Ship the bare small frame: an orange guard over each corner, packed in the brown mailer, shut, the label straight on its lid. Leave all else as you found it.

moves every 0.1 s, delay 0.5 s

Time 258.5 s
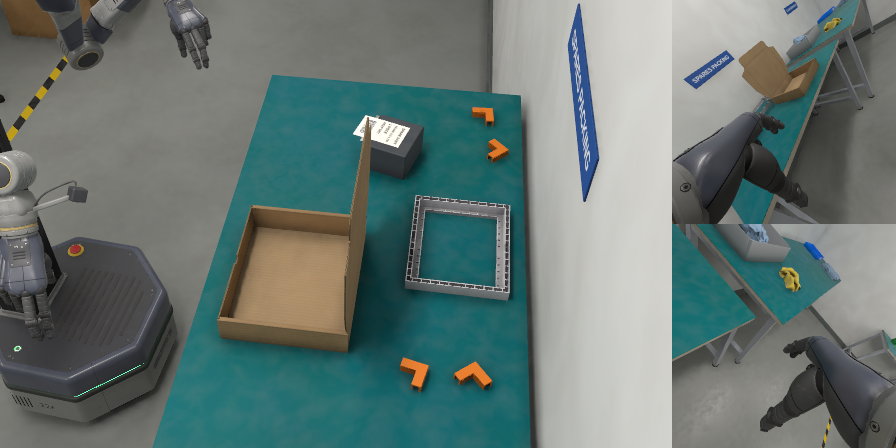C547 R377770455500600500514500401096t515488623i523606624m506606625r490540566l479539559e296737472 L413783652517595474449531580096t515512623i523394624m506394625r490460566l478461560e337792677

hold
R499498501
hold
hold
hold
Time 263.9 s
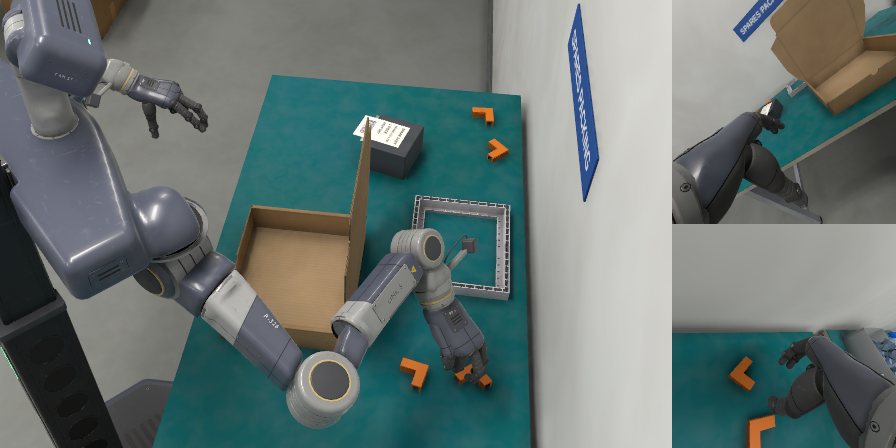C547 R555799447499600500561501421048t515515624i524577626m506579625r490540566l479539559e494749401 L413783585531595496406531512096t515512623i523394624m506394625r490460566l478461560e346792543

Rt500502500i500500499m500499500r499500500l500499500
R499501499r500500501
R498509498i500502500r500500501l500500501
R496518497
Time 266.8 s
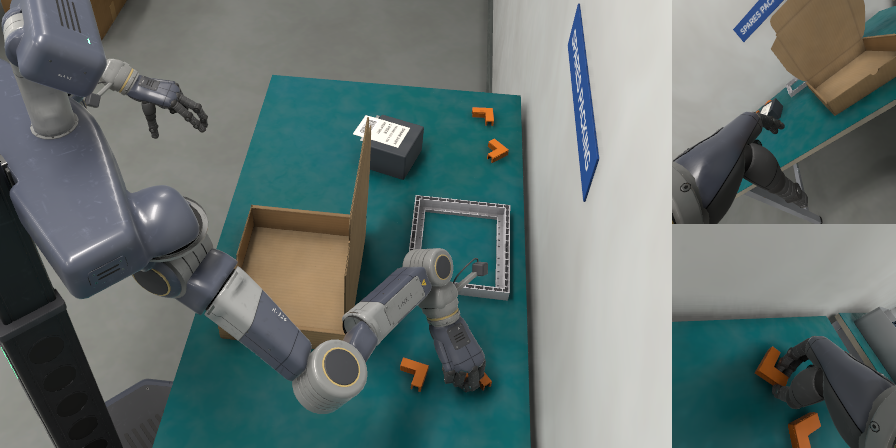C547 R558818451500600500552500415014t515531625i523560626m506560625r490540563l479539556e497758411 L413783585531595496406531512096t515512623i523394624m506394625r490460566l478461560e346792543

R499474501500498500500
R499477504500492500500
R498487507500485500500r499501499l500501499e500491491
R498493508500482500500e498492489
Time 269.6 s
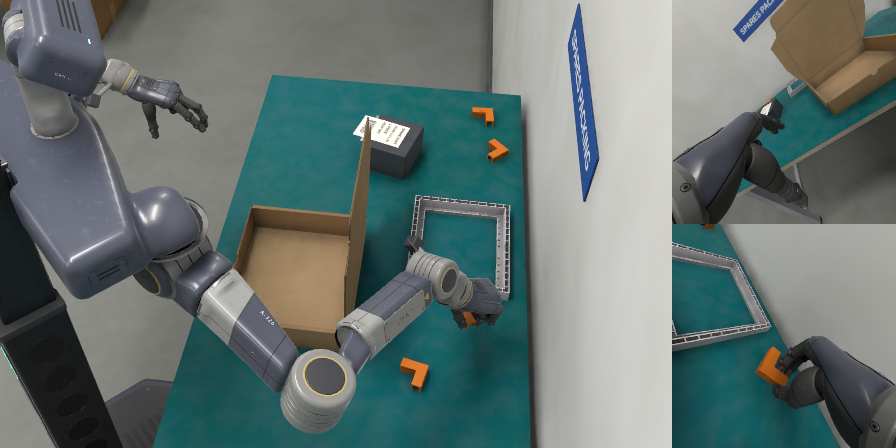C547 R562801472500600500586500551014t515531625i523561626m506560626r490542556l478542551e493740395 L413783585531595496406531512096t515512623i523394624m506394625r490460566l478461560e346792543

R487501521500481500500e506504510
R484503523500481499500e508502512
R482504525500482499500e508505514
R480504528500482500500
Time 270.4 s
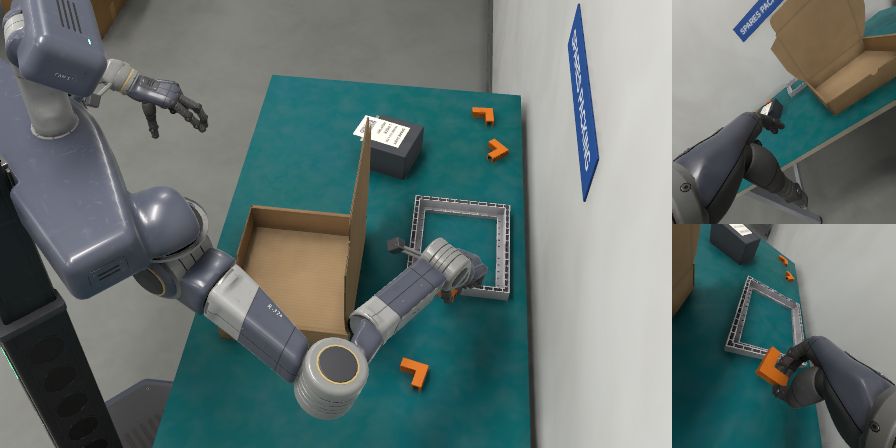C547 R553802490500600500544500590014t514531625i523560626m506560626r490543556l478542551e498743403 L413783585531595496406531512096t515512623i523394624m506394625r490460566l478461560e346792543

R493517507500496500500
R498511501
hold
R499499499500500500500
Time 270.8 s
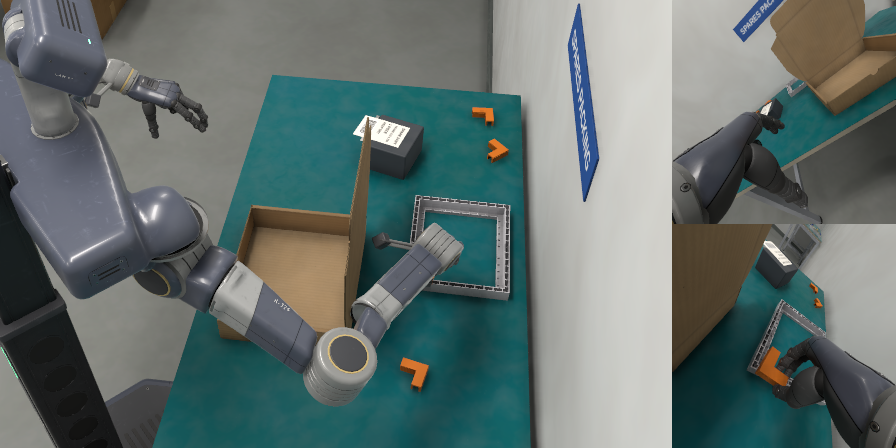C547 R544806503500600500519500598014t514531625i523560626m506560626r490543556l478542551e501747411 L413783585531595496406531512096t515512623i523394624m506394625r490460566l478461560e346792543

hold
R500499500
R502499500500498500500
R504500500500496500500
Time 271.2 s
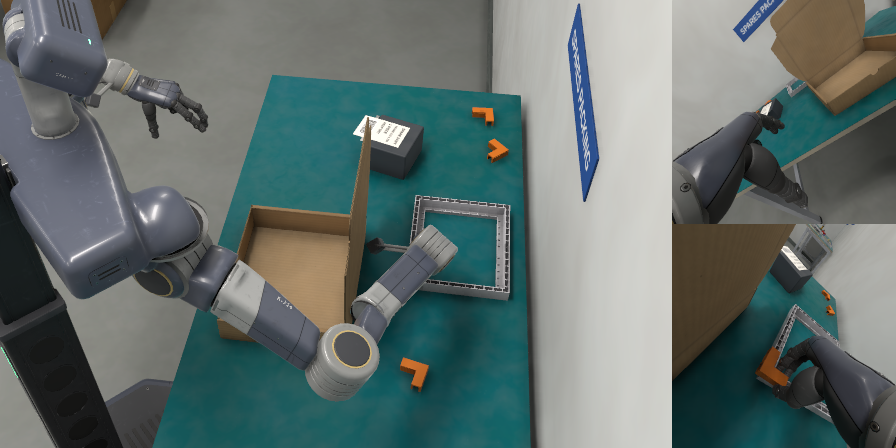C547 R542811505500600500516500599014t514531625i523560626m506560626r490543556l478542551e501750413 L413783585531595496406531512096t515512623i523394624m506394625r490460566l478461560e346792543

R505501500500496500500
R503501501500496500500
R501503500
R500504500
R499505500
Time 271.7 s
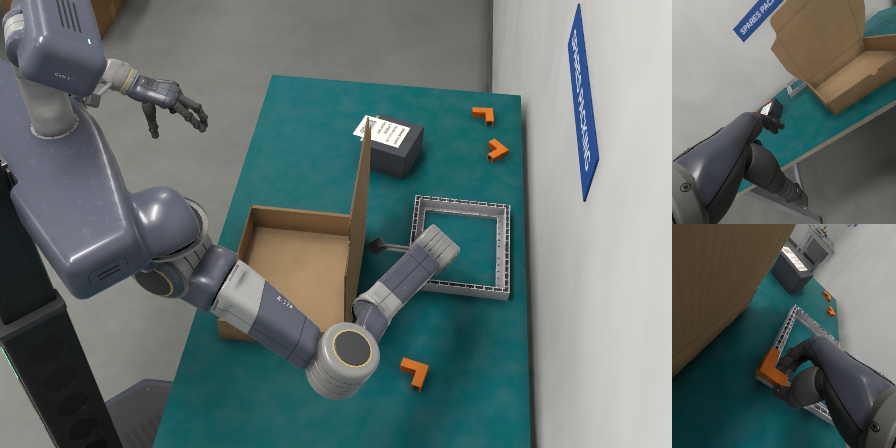C547 R543811506500600500514500599014t514531625i523560626m506560626r490543556l478542551e501750414 L413783585531595496406531512096t515512623i523394624m506394625r490460566l478461560e346792543

R499505499
R499505499
R500505500
hold
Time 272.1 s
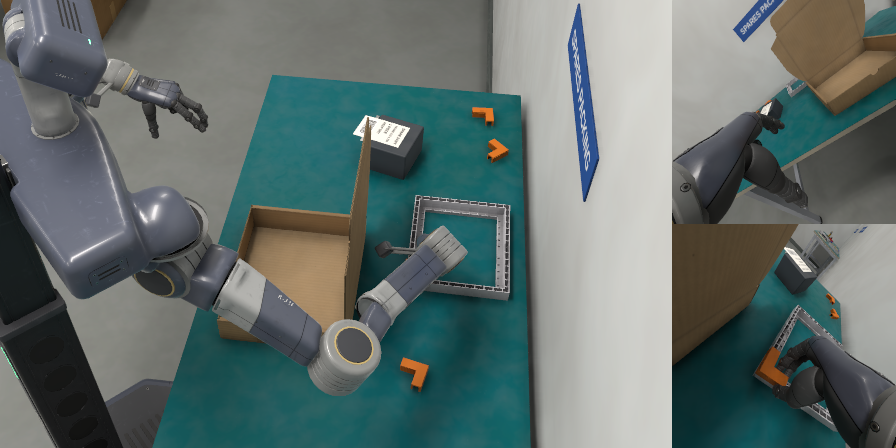C547 R544812506500600500509500600014t514531625i523560626m506560626r490543556l478542551e502751416 L413783585531595496406531512096t515512623i523394624m506394625r490460566l478461560e346792543

R499500499t501517495i499492497m500491496
Rt500507498i500497499m500496498
Rt500499500i500501500m500501500
Rt500498500i500502500m500502500
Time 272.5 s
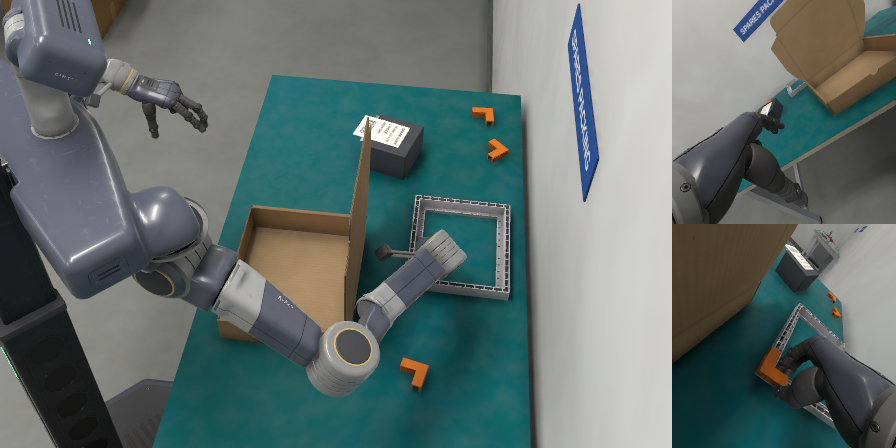C547 R544815506500600500509500600014t514531625i523560626m506560626r490543556l478542551e502753416 L413783585531595496406531512096t515512623i523394624m506394625r490460566l478461560e346792543

Rt500497500i500503500m500503500
Rt500497500i500504500m500504500
Rt500495500i500506500m500507500r500499502l500499503
Rt501497500i500504500m500505500r500498506
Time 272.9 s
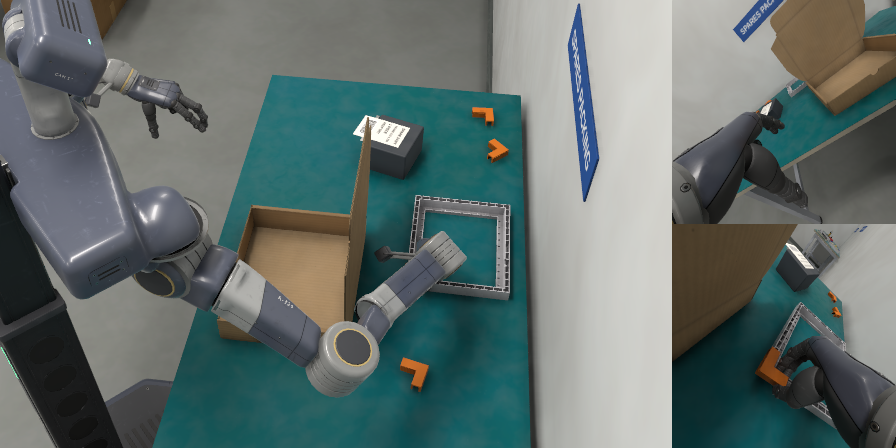C547 R544815506500600500509500600015t514531625i524561626m506560626r490543556l478542551e501753416 L413783585531595496406531512096t515512623i523394624m506394625r490460566l478461560e346792543

Rt501499500r500499505l501498506
Rt501501499r500499503l500499503
Rr500500502l500500503
Rr500500502l500500502
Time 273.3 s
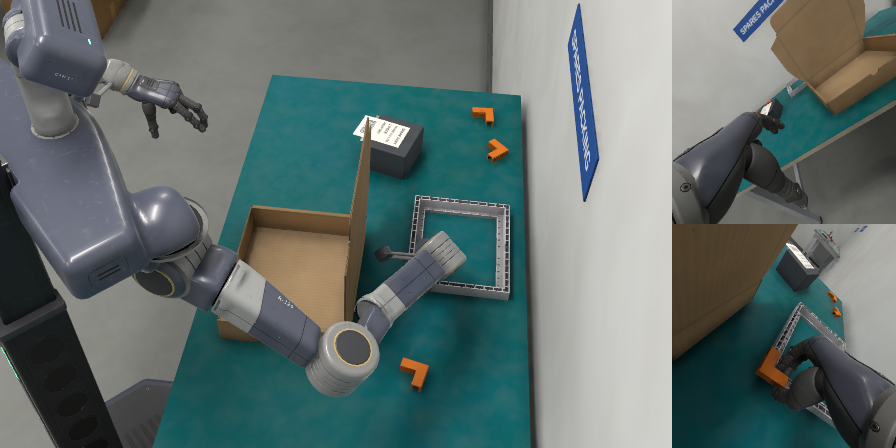C547 R544815506500600500509500600024t514526625i524566626m506565626r490542556l478542551e501753416 L413783585531595496406531512096t515512623i523394624m506394625r490460566l478461560e346792543

Rr500500502
Rr500500502
Rr500500502l501500501
Rr500500502
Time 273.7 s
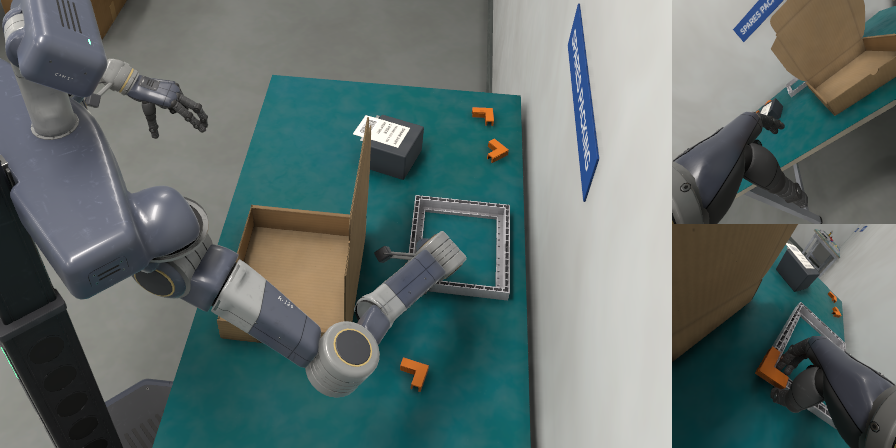C547 R544815506500600500509500600027t515526624i524568626m506568626r490541563l478540557e501753416 L413783585531595496406531512096t515512623i523394624m506394625r490460566l478461560e346792543

hold
Rr500499501l500499501
R501489499500499500500e503492500
R503476497500498500500t500498500i500502500m500502500e505486498
R501475489500493500500e502489494
R498482478500487500500e498495491
R497487473500483500500e497497491
R496491473500482500500e497498492
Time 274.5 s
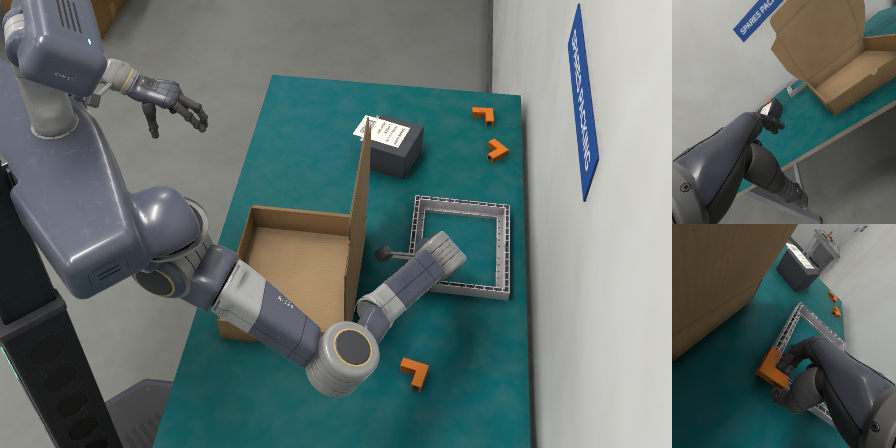C547 R544815506499600500509500600027t515526624i524568626m506568626r490540566l479539559e502752416 L413783585531595496406531512096t515512623i523394624m506394625r490460566l478461560e346792543

R496493473500483500500e497499493
R496494473500483500500e498497494
R496496473500483500500e500496496
R496497473500482501500e500496498
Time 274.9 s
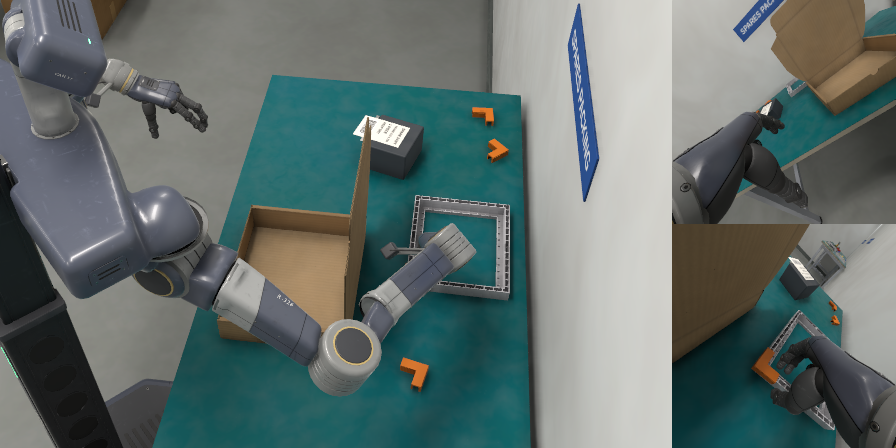C547 R545806501500600500498500600031t515524624i524570626m506570626r490540566l478539560e502749413 L413783586531595496406531512096t515512623i523394624m506394625r490460566l478461560e346792543

R496498473500482501500e501497500
R496499473500483500500e501496499
R496500473499483500500
R496501473499483500500
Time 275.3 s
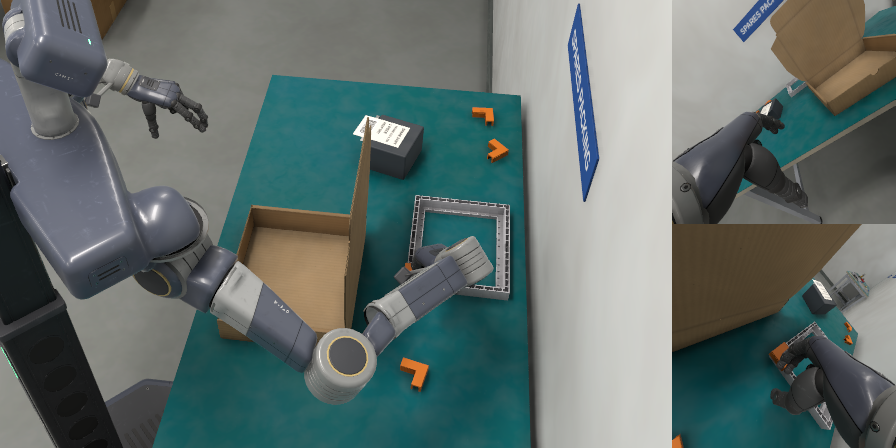C547 R543803487500600500468500595031t515524624i524570626m506570626r490540566l478539560e500747409 L413783585531595496406531512096t515512623i523394624m506394625r490460566l478461560e346792543

R496502473500483500500
R496503473500483500500
R495504474499482500500
R496505474499482500500
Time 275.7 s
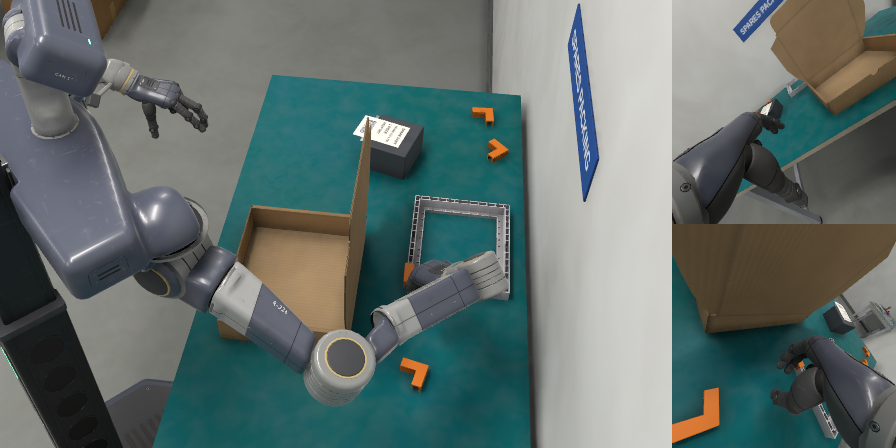C547 R542802477500600501447499584031t515524624i524570626m506570626r490540566l478539560e500746408 L413783585531595496406531512096t515512623i523394624m506394625r490460566l478461560e346792543

R496506474500483500500e501495499
R496507476500485500500e500496498
R496507479500487500500e500498499
R497507483500489500500
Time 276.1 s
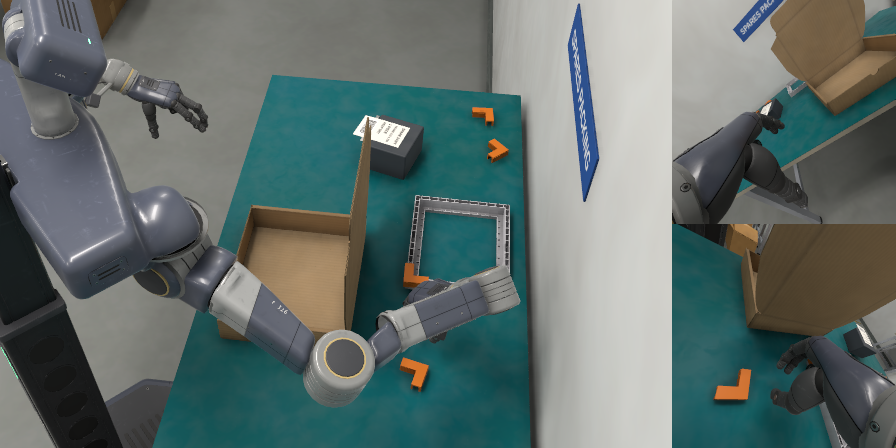C547 R540803465500600501426499567031t515524624i524570626m506570626r490540566l478539560e500745407 L413783585531595496406531512096t515512623i523394624m506394625r490460566l478461560e346792543

R498504490499493500500
hold
R499499499
hold
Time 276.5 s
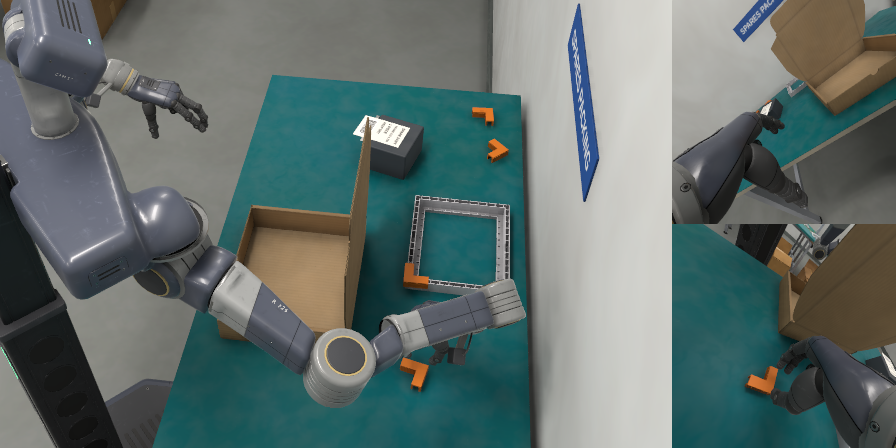C547 R538807452500600501410500544031t515524624i524570626m506570626r490540566l478539560e500744406 L413783585531595496406531512096t515512623i523394624m506394625r490460566l478461560e346792543

hold
R499507499
R498516497
R498520498
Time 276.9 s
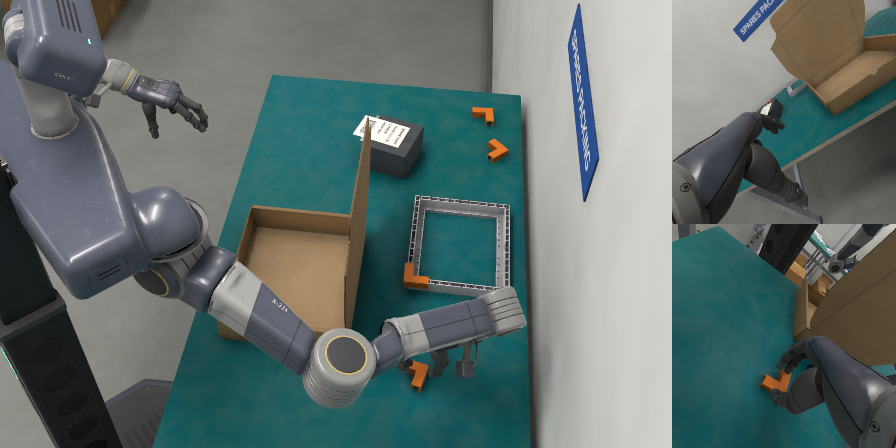C547 R538809449500600500407500536031t515524624i524570626m506570626r490540566l478539560e500744407 L413783585531595496406531512096t515512623i523394624m506394625r490460566l478461560e346792543

R499519499
R499513501
R500505503
R500501503
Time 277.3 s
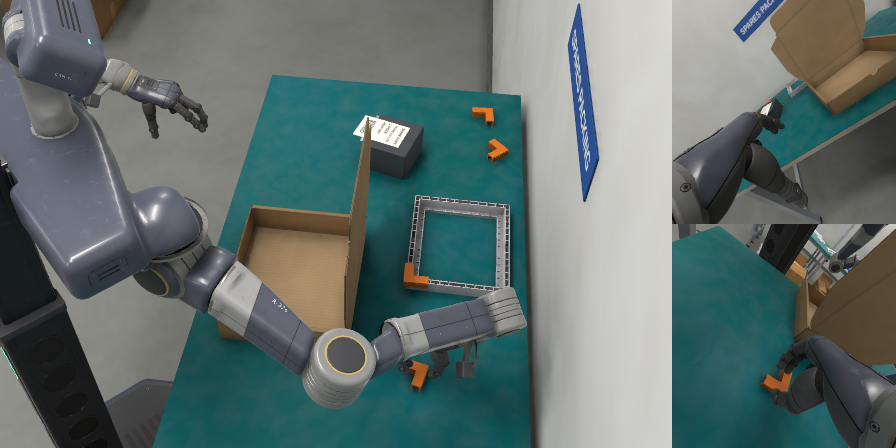C547 R538810448500600500407500536031t515524624i524570626m506570626r490540566l478539560e500744407 L413783585531595496406531512096t515512623i523394624m506394625r490460566l478461560e346792543

hold
R499499500
Rt500503500i500497500m500496500
Rt500505500i500494500m500494500
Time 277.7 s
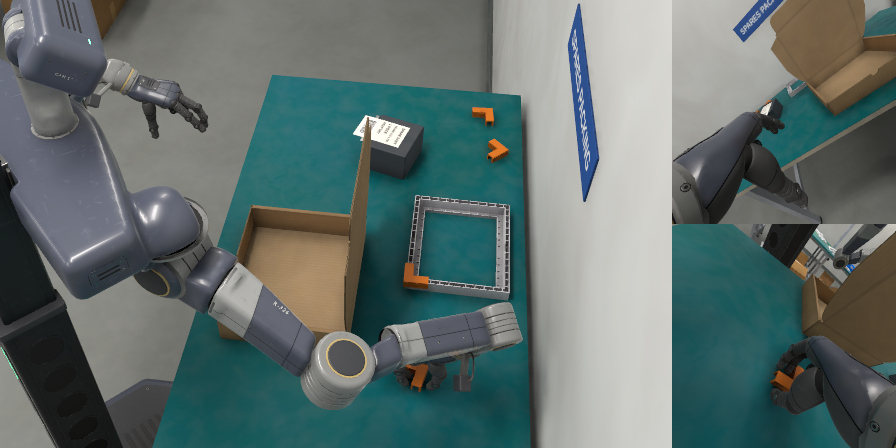C547 R538818448499600500407500536031t515524624i524570626m506570626r490540566l478539560e500748409 L413783585531595496406531512096t515512623i523394624m506394625r490460566l478461560e346792543

Rt500505500i500494500m500494500
Rt500505500i500494500m500494499
Rt500504500i500494499m500494499
Rt500504500i500494500m500494500
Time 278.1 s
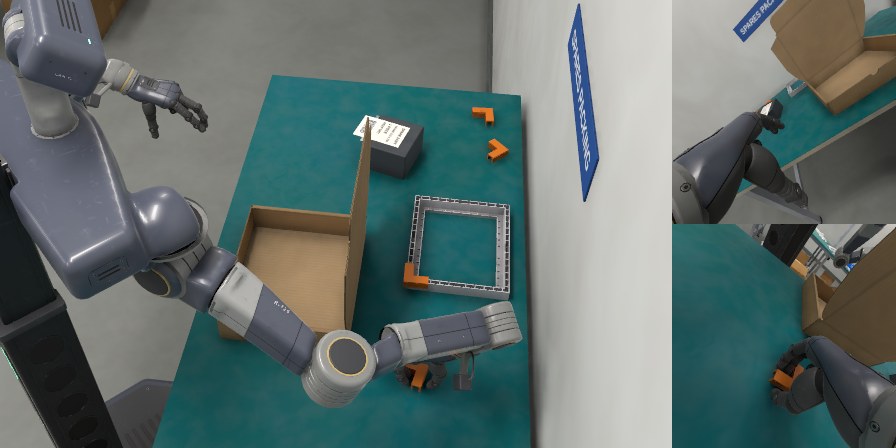C547 R538818449500600500407500536031t515524624i524570626m506570626r490540566l478539560e500749409 L413783585531595496406531512096t515512623i523394624m506394625r490460566l478461560e346792543

Rt500500499i500498500m500499500
Rt501507498i499497499m500498498r500500499
Rt501514496i499495498m500495497r500500497l501500497
Rt502519494i499493497m500493496
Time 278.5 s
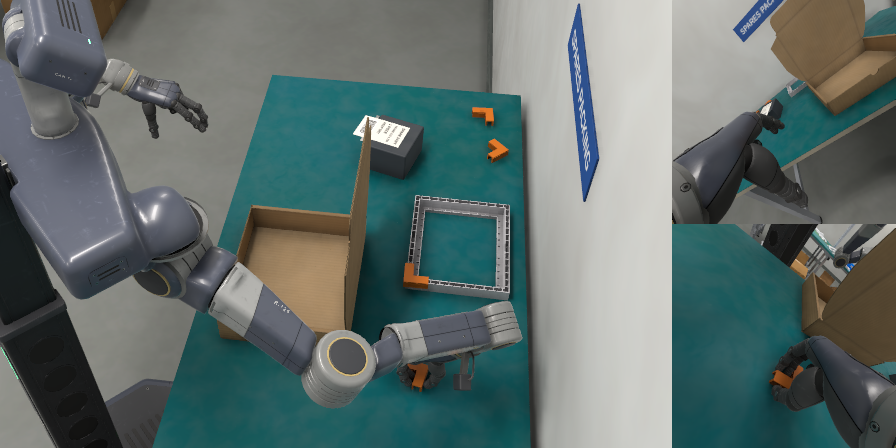C547 R538818449500600500407500536018t515530624i524563626m506563626r490540566l478539560e500748409 L413783585531595496406531512096t515512623i523394624m506394625r490460566l478461560e346792543

Rt502517495i499492497r500500497
Ri498491497m499492497r500500497l501500497
Rt501516495
Rr500500497
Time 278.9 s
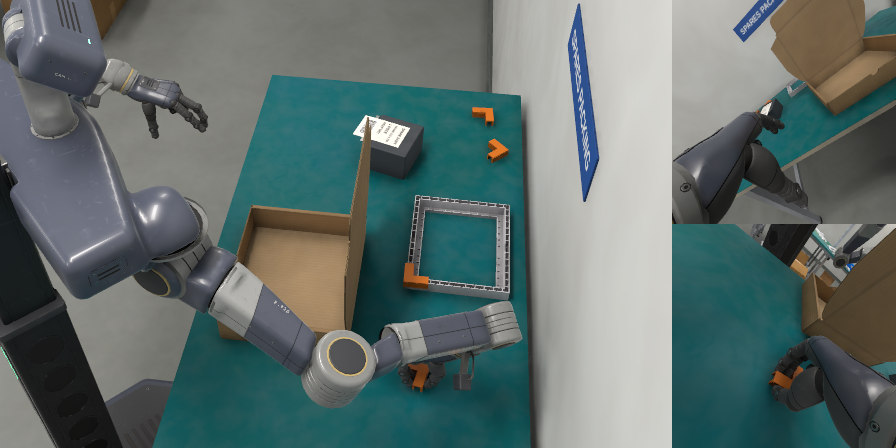C547 R538818449500600500407500536016t515530624i524560626m506561625r490540566l479539559e500748409 L413783585531595496406531512096t515512623i523394624m506394625r490460566l478461560e346792543

Rm500492497r500500497l500500498
R499498500
R499488499
R500475498501501500500r500501498l500501498e500487492
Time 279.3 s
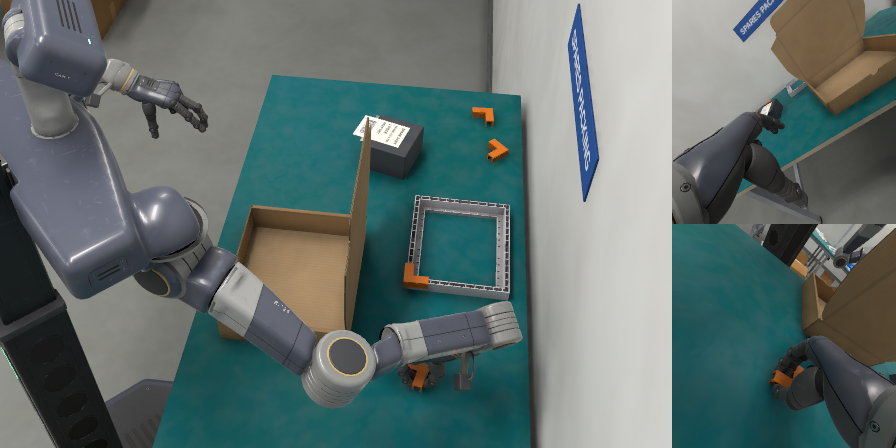C547 R538818449500600500407500536014t515531624i524560625m506561625r490540562l479539556e500748409 L413783585531595496406531512096t515512623i523394624m506394625r490460566l478461560e346792543

R501472492502507501500
R503478485503513502500
R505484480504517502500r499501499l500501499
R505486479504518502500
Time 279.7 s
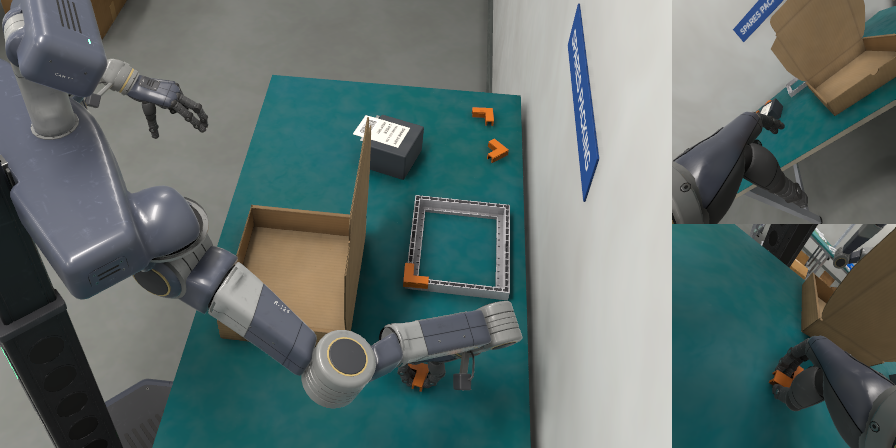C547 R538818449500600500407500536014t515531624i523560625m506561625r491540559l479539553e500748409 L413783585531595496406531512096t515512623i523394624m506394625r490460566l478461560e346792543

R504487479504518503500
R504488479503518503500r500502499l500501500
R505488479503518502500e490496486
R505487480504517502500
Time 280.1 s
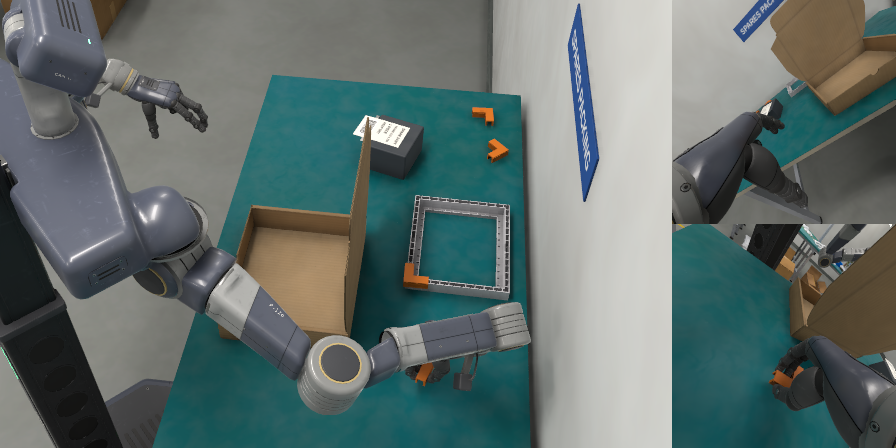C547 R539807444498600504413497549014t515531624i523560625m506561625r491540557l479540552e498744404 L413783585531595496406531512096t515512623i523394624m506394625r490460566l478461560e346792543

R504487479504517502500
R504488480504518502500
R504488480504518502500
R504487480504517502500
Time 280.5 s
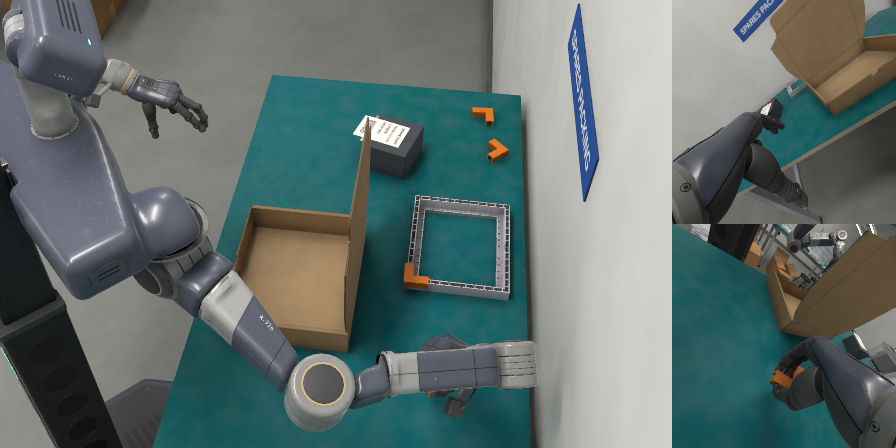C547 R542802435496599510430490571014t515531624i523560625m506561625r490542556l478541551e493745397 L413783585531595496406531512096t515512623i523394624m506394625r490460566l478461560e346792543

R504487479504517502500
R505487479504518502500e488497489
R504488480503518502500e488496488
R504488480503517502500
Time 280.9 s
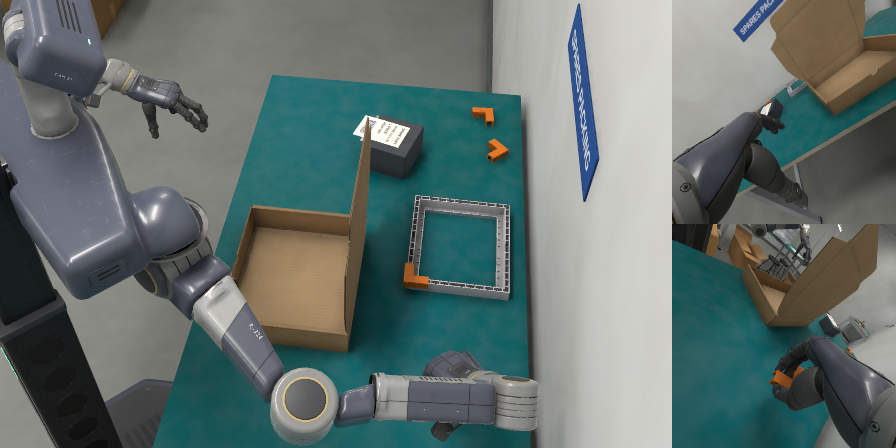C547 R544796426497598517452483586014t515531624i523560625m506561625r490543556l478542551e488744391 L413783585531595496406531512096t515512623i523394624m506394625r490460566l478461560e346792543

R504487481504517502500
R503488481504517502500
R502490484503514502500
R502492488502511502500
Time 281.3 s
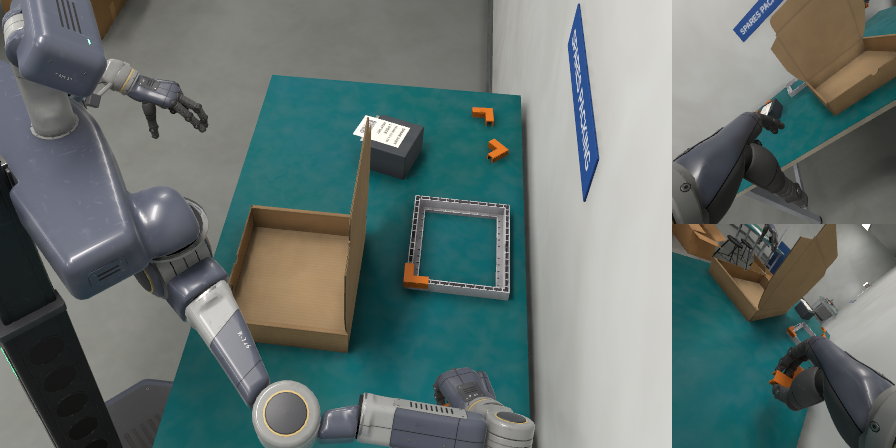C547 R547790416499597524481476595014t515531624i523560625m506561625r490543556l478542551e481743385 L413783585531595496406531512096t515512623i523394624m506394625r490460566l478461560e346792543

R501495493501507501500
R499497497
hold
hold
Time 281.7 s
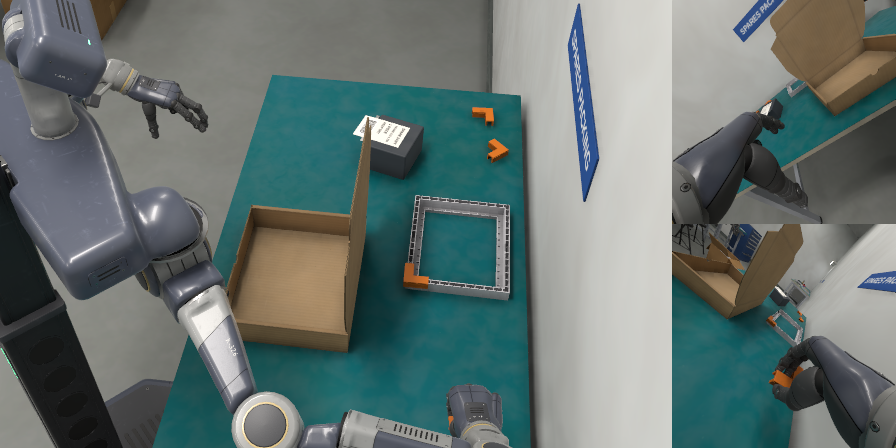C547 R549785408502595530506470595014t515531624i523560625m506561625r490543556l478542551e476744381 L413783585531595496406531512096t515512623i523394624m506394625r490460566l478461560e346792543

hold
hold
hold
R498500501
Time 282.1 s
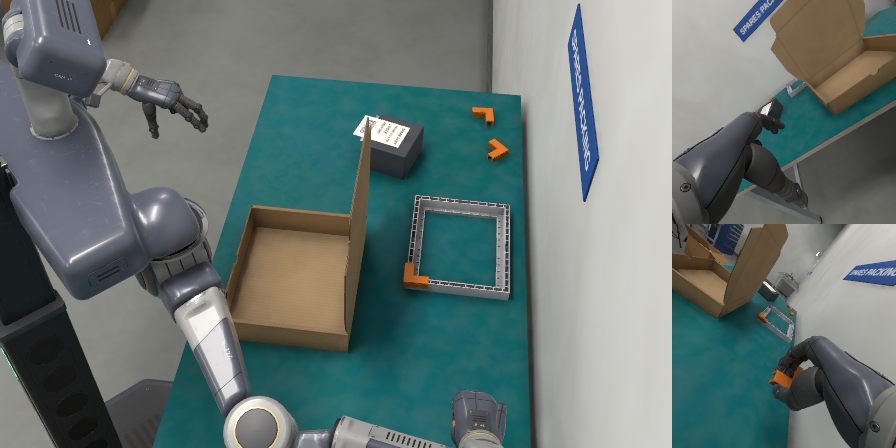C547 R549784406503595531512469594014t515531624i523560625m506561625r490543556l478542551e474744381 L413783585531595496406531512096t515512623i523394624m506394625r490460566l478461560e346792543

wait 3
B500501499
B502505496
B505512490
B508519484
B511525479
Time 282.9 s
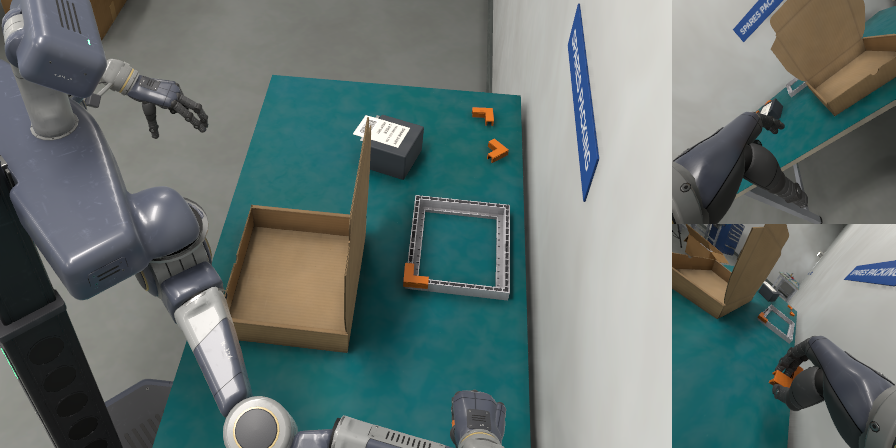C547 R549784406503595530512469594014t515531624i523560625m506561625r490543556l478542551e474744381 L413783585531595496406531512096t515512623i523394624m506394625r490460566l478461560e346792543

B514531474
B517537469
B520542464
B522546460
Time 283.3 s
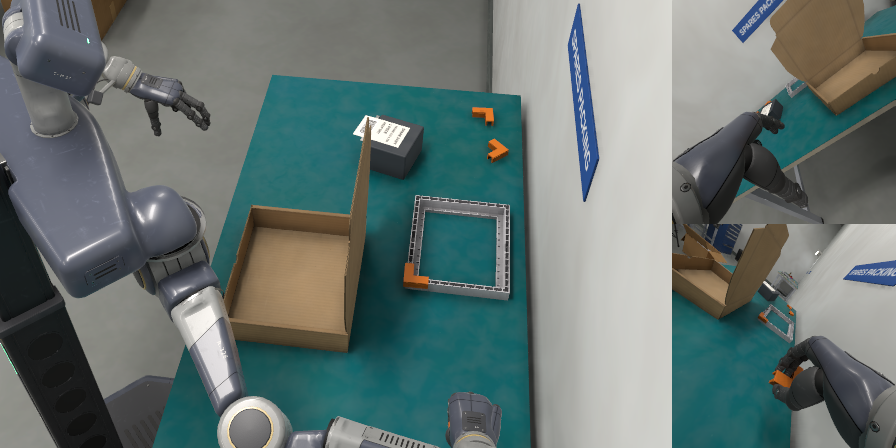C547 R547784405504595531514469594014t515531624i523560625m506561625r490543556l478542551e472744382 L415783588531595496406531514096t515512623i523394624m506394625r490460566l478461560e346792546

B524550457
B526554453
B527557450
B528560448
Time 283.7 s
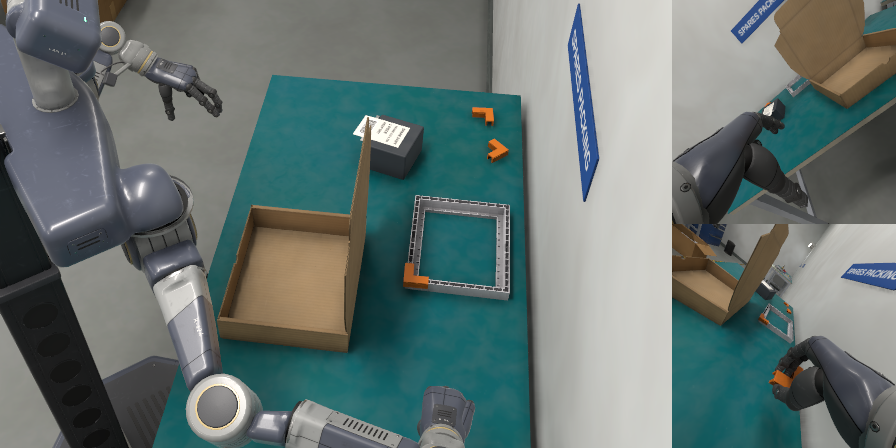C547 R537784408507595530522469593014t515531624i523560625m506561625r490543556l478542551e461744390 L421783601530595493407531522096t515512623i523394624m506394625r490460566l478461560e349792564

B530561447
B531562446
B530563446
B530563446
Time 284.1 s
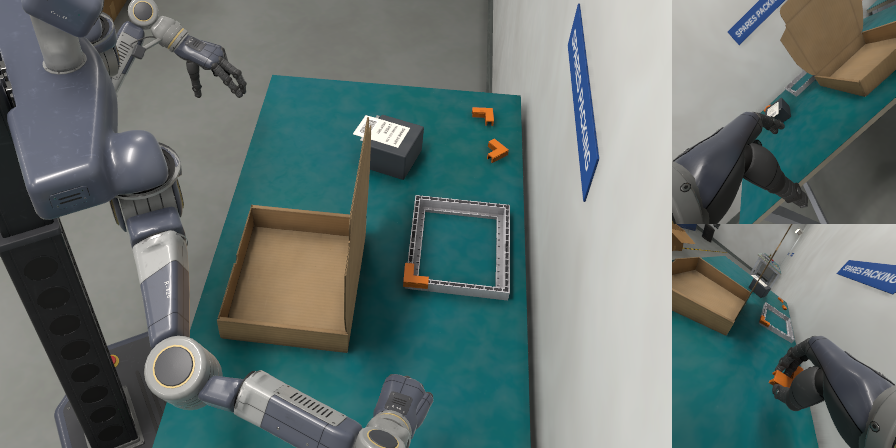C547 R519784414511595529537469588014t515531624i523560625m506561625r490543556l478542551e441744410 L436783624529595488412531537096t515512623i523394624m506394625r490460566l478461560e360792601

B530561447
B529559449
B527557451
B526554453
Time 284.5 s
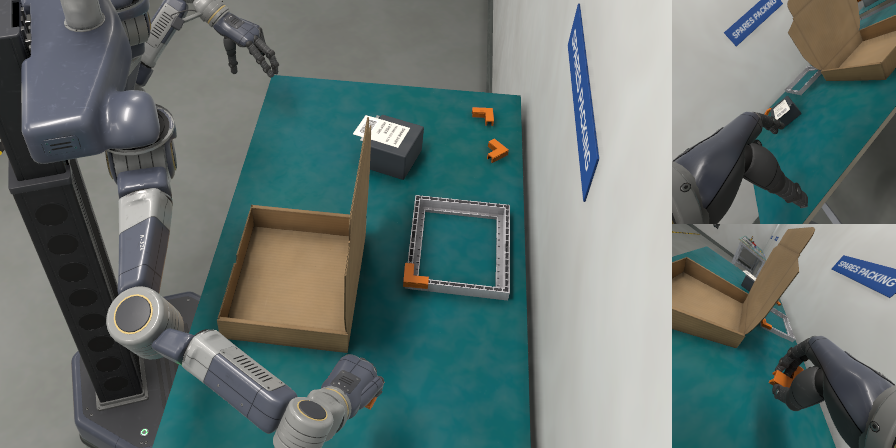C547 R505784423515595527549469582014t515531624i523560625m506561625r490543556l478542551e428744427 L453783642527595484419531549096t515512623i523394624m506394625r490460566l478461560e372792626

B524550456
B521546460
B519542464
B517537469
